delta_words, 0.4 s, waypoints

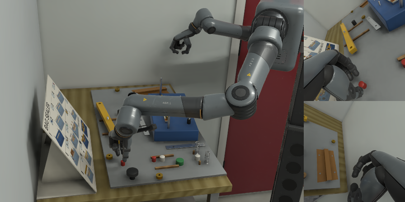R 164 632 1858, 0 100 0, -94 1 35, 4, tips 17 32 108, 25 61 109, 6 44 75, -13 40 66. L -80 783 1163, 0 100 -1, 39 -1 -92, 25, tips 17 -26 124, 25 -68 124, 6 -67 124, -13 -40 67. Base. Camera 840, 1 44 90, 100 -3 0

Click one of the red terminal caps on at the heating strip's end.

R right 0 open 1t500500500i500500500m500500500r500501500 L right 1 down 29 open 1t500500499i500500500m500500500r500500500 B500500500
